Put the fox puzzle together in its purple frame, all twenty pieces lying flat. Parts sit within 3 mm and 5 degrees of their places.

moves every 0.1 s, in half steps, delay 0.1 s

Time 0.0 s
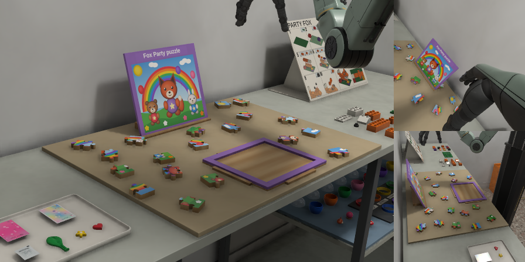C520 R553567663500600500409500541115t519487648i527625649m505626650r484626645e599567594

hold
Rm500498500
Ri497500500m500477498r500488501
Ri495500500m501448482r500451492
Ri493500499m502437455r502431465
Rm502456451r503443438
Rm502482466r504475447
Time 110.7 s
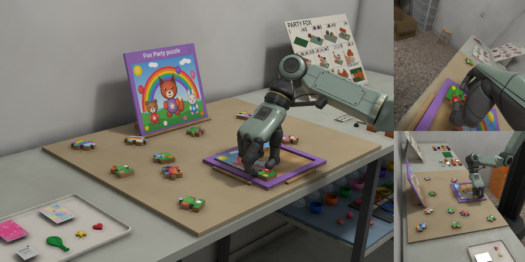C520 R547639559501600495430497429021t523528629i523582631m508553576r487551568e639594545

R500504498
hold
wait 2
Rt500506498i501494498
R500498500t500499500i500499500
R500496500i500501500
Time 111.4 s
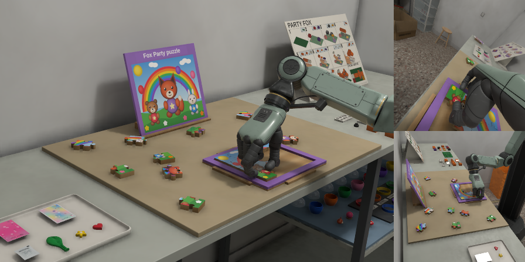C520 R547640559501600495430497429021t522528629i523582631m508553576r487551568e639594545

R498492500t500499500
R490480492500496500500t500499500i500502500m500500501r500500501
R478468479500492500500t500496500i499505500m500499506r500498506
R452464458502488500500t499494501i499507500m500498509r500497507
R430470435502482500500t500496500m500499509r500498507
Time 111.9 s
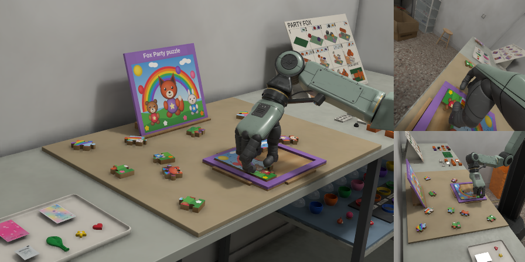C520 R545635557501600496432497427024t522526629i523585631m508553578r487550570e636593545

R415480423502478500500m500500507r500500506
R411490422502478502500t500500499
R413496422503478504500
R417500423501478504500r500500501
R428504436501480504500r500500501
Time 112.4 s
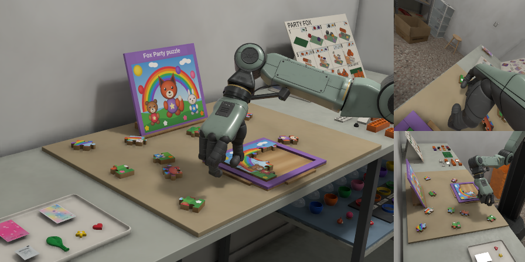C520 R522631537502600498448500415030t522522629i522590631m508552589r487548579e615582542

R440506448501484504500m499500501
R447510454501486504500
R457516461500490502500
R467524471500492502500
R481522485
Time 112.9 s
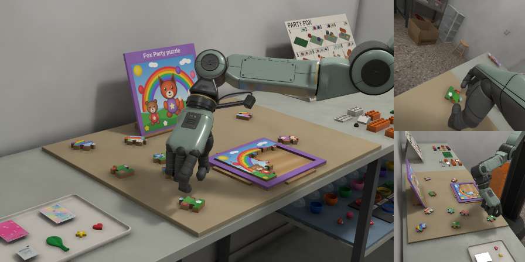C520 R506633522501600499461500408030t522522629i522590631m507552590r487548580e596565538

hold
hold
hold
R506512499
R511524496
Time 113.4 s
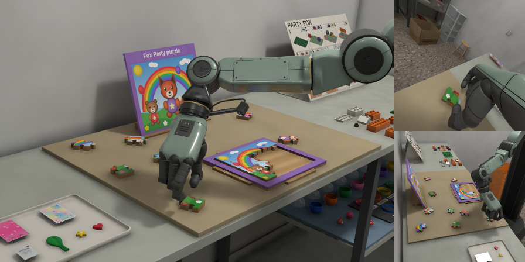C520 R504636520500600499463500407030t522522629i522590631m507552590r487548580e592560537

R510524496
R504518497
R502510500
hold
hold
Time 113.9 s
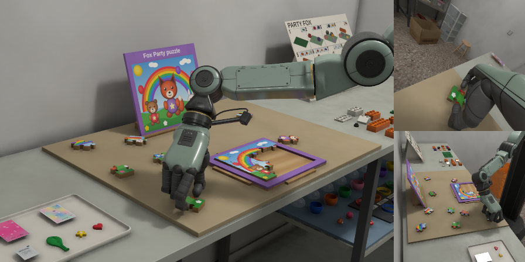C520 R505641519500600499463500407030t522522629i522590631m507552590r487548580e594562537

hold
Rt500504500i500497499
Rt500505500i500495499
hold
Ri500495500
Rt500503500i500495500
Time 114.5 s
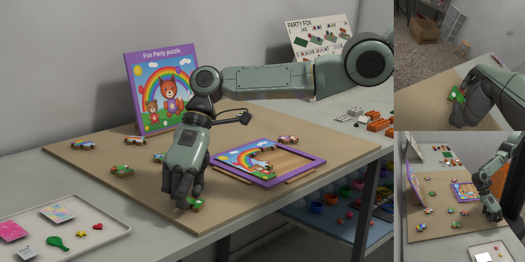C520 R505641519500600499463500407023t522527629i522586630m507552590r487548580e594562537

Rt500503500i500495500
Rt500503500i500498500
Rt500501499i500498499
Rt501505497i501493497m501500497r500500497
Rt501509497i502489496m501500496r500500496
R500494500t501510497i502489496m500500496
R500482500t500512496i502488495m500500496r500500497
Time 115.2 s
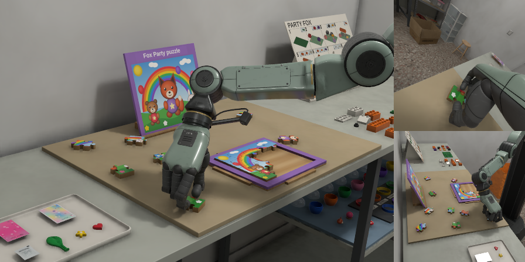C520 R505641519500600499463500407020t522528629i523582631m508552587r487549577e594562537

R505472505m500500496r500500497
R517466515500504500500m500500496r500500497
R529464525500506500500t501512496m500500496r500501497
R541472537500508498500m500500496r500501497
R553484550498512498500
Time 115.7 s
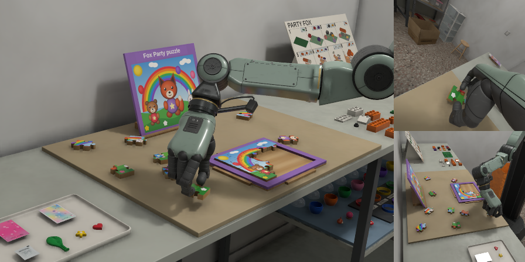C520 R509633522500600500461499408020t522528630i523582630m508552581r487549572e600570538

R563492558497514496500m500501497r500501497
R573496566499516496500
R578500574499518496500
R582502575499518496500i502488496m500501499r499502499
R582502575499516496500
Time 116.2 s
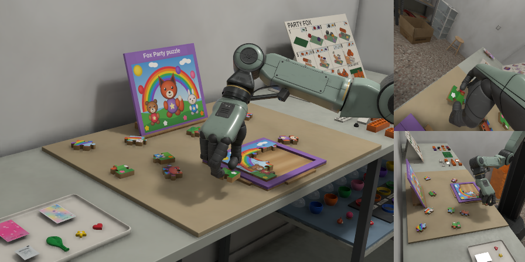C520 R527631539501600498448499415021t522528630i523582630m508553576r487550568e619584542

R580502575497516496500
R578504576497518496500
R576508572499518496500
R568512563499514496500
R546520545500510498500
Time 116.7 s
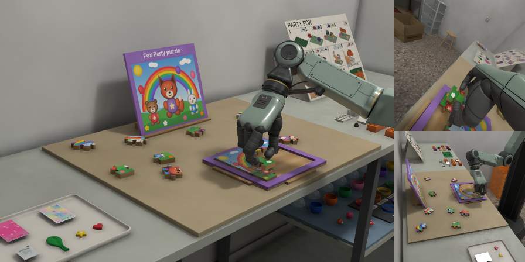C520 R549631559502600496434498424021t522528630i523582631m508554576r486552568e637593546

R527524524500506498500
R512516510
hold
hold
R500500500
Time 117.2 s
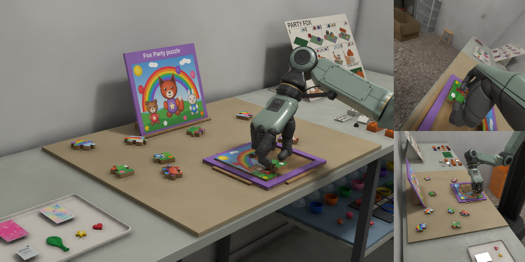C520 R556635565502600495431498428021t522528630i523582631m508554576r486552568e642595546

R500502500502500500500
R500504500
R500506500502498498500
R500506500
R500506500
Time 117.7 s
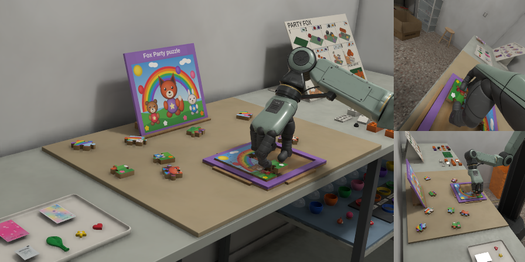C520 R556636565503600497431500427021t522528630i523582631m508554576r486552568e642595546

R500506500
R500506500
R500504500
R500504500
hold
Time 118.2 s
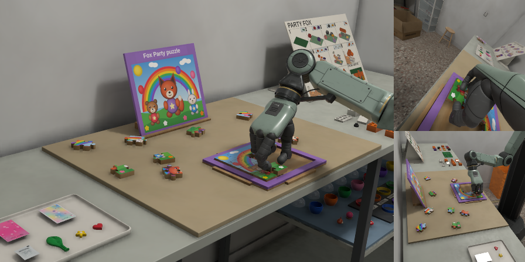C520 R556638565503600497431500427021t522528630i523582631m508554576r486552568e642595546

hold
R500500500
R500502500
R500504500
R500504500
R500504500
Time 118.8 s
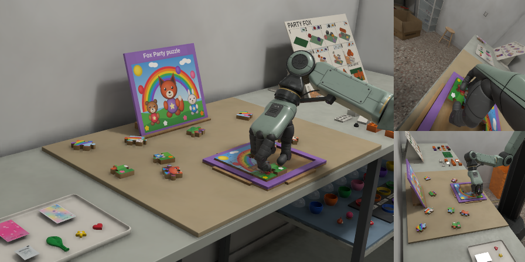C520 R556639565503600497431500427021t522528630i523582631m508554576r486552568e642595546

hold
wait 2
Rt500506498i501494498
R502498500t499500500i500499500
R502496500t500499500i500501500
R498494498500502500500
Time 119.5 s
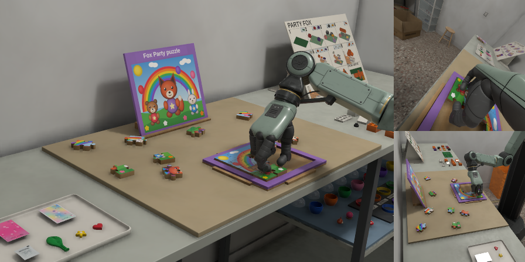C520 R556639565503600497431500427021t522528630i523582631m508554576r486552568e642595546

R489482498500504500500t501498500i500502500
R475470498500506500500t500496500i499505500m500499506r500498505
R447468497500512500500t499494501i499507500m500498509r500499506
R420474496500520500500t499497500m500498509r500499506
R402482495502524502500t500499499m500500507r501499506
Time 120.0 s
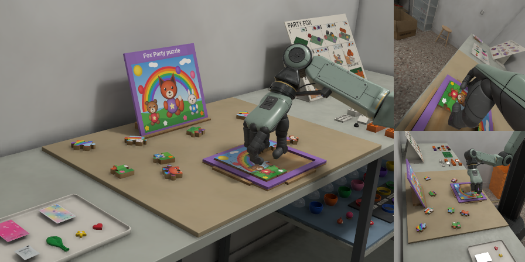C520 R550633565503600496427500431028t522523630i522587631m508553581r486551572e638593547

R395490494503526504500m500501505r501498505
R393496494503526504500r500498504
R393498494503526504500r500499502
R393500492503526504500
R395504492503526506500
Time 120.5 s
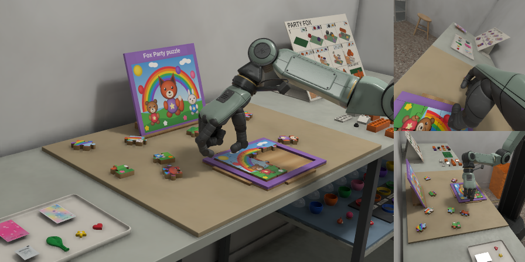C520 R521631564503600497413501451030t522522629i522590631m508553589r486548579e621584549

R399508493503526506500
R410512496503524504500
R437520497503516504500
R461526497503510504500
R484520499503506504500
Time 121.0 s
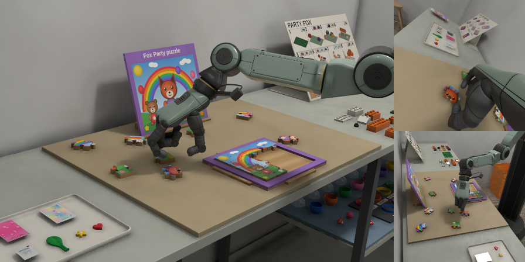C520 R496634562501600498405501470030t522522629i522590631m508553589r487548579e604570549

R496506501
hold
hold
R501512494
R502522489
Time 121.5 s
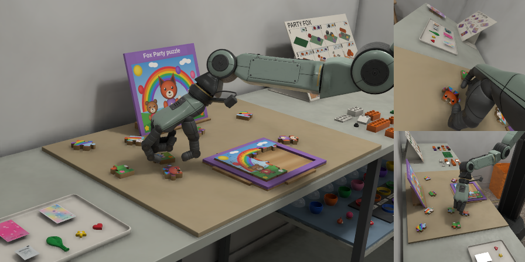C520 R494636562500600499404500472030t522522629i522590631m508553589r487548579e602569549

R503524491
R501520496
R500510498
hold
hold
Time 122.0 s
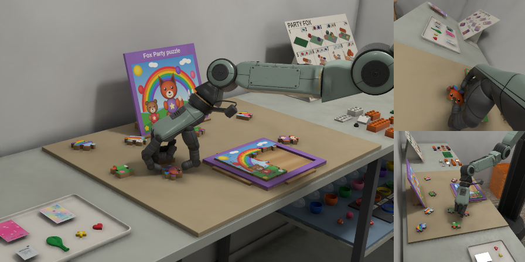C520 R494641560500600499404500472030t522522629i522590631m508553589r487548579e602569548

Rt500502500i500499499
Rt500505499i500495499
Rt500504500
Rt500503500i501495500
Rt500504500i501495500
Ri500495500
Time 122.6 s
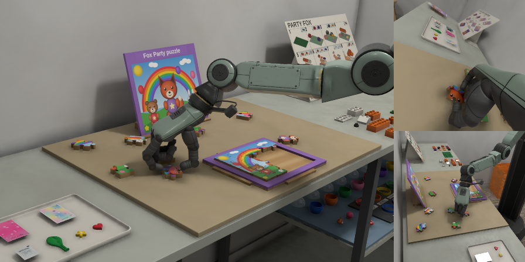C520 R494641560500600499404499472023t522526629i522585630m508553589r487548579e602569548

Rt500503500i500495500
Rt500502499i500497499m500500499
Rt501506498i502493497m500500496r500500497
Rt501510496i502490495r500500496
R500498500m500500496
R500486500t501512496i502488495m500500496r500500497
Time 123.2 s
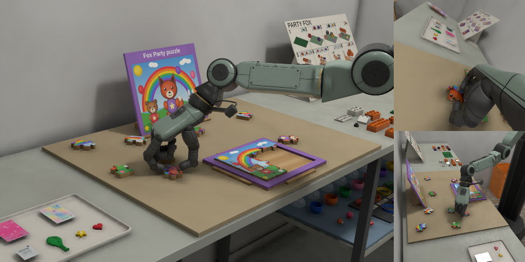C520 R494641560500600499404499472020t522528629i523582631m508553586r487548577e602569548

R502474502m500500496r500500497
R517468507500508500500m500500496r500500497
R535466514500518500500m500500496r500501497
R544468521500522500500
R554478527498528500500m500500497r500501497
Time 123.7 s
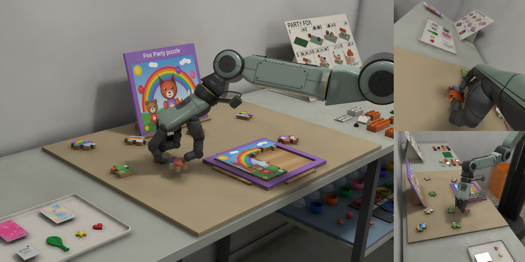C520 R498635562499600499402499479020t522528629i524582631m508553580r487549572e608575546

R565490533498536498500
R576496537498540498500m500501498r500501497
R589496543498548498500
R602500551498554498500
R607502554498558498500r500501499
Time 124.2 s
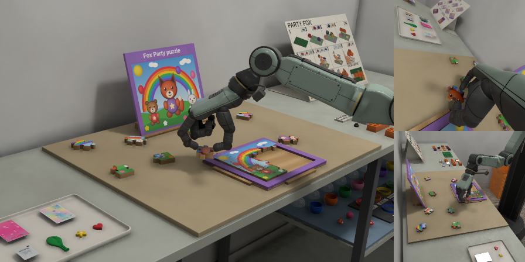C520 R517631571498600498401498515021t522528629i524582631m508554576r487550568e628590542

R607504552498558500500
R605506553498556500500
R598512548500552498500
R571520536500538498500
R542526521500524498500
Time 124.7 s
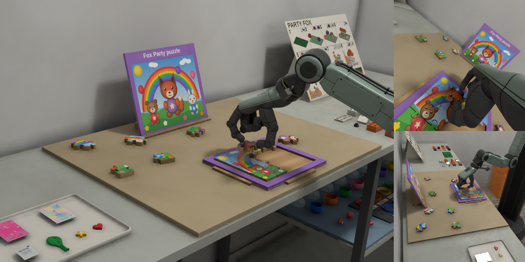C520 R545632585495600497422498563021t522528629i524582631m508554576r487551567e650599536

R520520511
hold
hold
hold
R500502500502502498500
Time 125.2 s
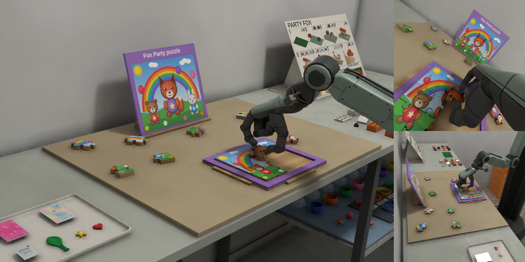C520 R551635588495600497429499571021t522528629i524582631m508554576r487551567e654600535

R500506500504504497500
R498506500
R500506498
R500506500
R500506500
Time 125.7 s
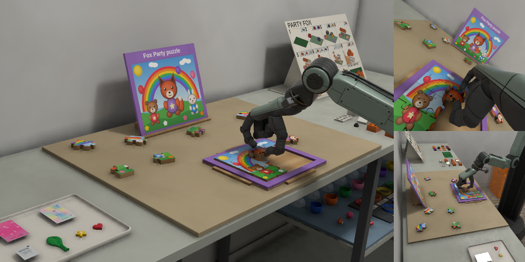C520 R551637588497600499430498572021t522528629i524582631m508554576r487551567e653600534

R500504500
R500504500
hold
hold
hold
R500502500500498500500
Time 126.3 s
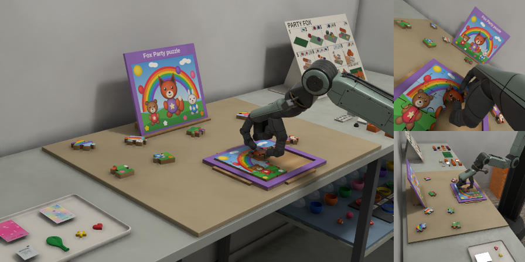C520 R551638588497600499430498572021t522528629i524582631m508554576r487551567e653600534

R500504500
R500504500500498502500
R500504500
R500504500500498500500
hold
